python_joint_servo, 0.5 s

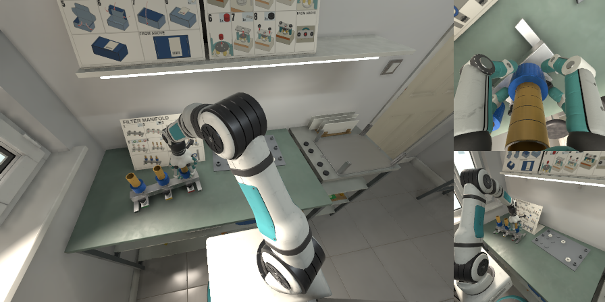R joints -33 32 100 0 47 -151, 521 298 121, 0 0 -100, -100 -6 0, 66, tips 0 -41 146, 39 -13 147, 24 33 147, -24 33 147, -39 -13 147. Torso joints 713. Base. Camera 19 175 817, 65 -12 -75, -18 -98 0
arm.servo_j([-0.570, 0.564, 1.746, 0.006, 0.829, -2.633])
arm.gripper.move(0.066)
arm.move_thumb(0.000, -0.041, 0.146)
arm.move_index(0.039, -0.013, 0.147)
arm.move_middle(0.024, 0.033, 0.147)
arm.move_ring(-0.024, 0.033, 0.147)
arm.move_little(-0.039, -0.013, 0.147)
torso.move(0.713)
base.move(0.000, 0.000, 0.000)

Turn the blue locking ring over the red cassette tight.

arm.servo_j([-0.571, 0.564, 1.746, 0.005, 0.830, -2.634])
arm.gripper.move(0.054)
arm.move_thumb(0.000, -0.037, 0.146)
arm.move_index(0.034, -0.011, 0.147)
arm.move_middle(0.020, 0.028, 0.147)
arm.move_ring(-0.021, 0.028, 0.147)
arm.move_little(-0.033, -0.011, 0.147)
